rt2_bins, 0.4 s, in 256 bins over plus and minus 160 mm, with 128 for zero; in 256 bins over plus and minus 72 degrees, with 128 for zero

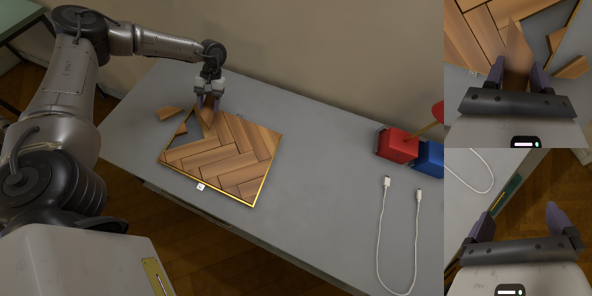R 415 -385 166, 48 -7 -88, -16 -99 -1, 94. L 406 449 89, -36 -34 -87, -68 73 0, 48. Base. Head 56 63. Camera 195 52 650, 25 37 -89, 83 -56 0

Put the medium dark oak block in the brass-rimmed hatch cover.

0 128 128 128 128 128 128 0 81 119 128 128 128 79 152 128 128 128 128 128
